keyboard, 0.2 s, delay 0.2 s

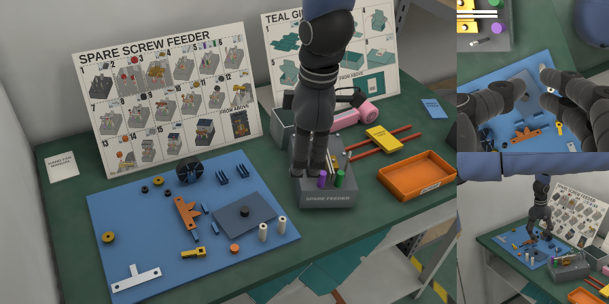R 141 539 545, -1 100 -3, -5 -3 -100, 14, tips 0 -19 177, 15 16 178, -15 18 178. Base. Camera 734, 0 69 73, 100 0 0

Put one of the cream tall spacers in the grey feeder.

> a22 f30 s12 e5
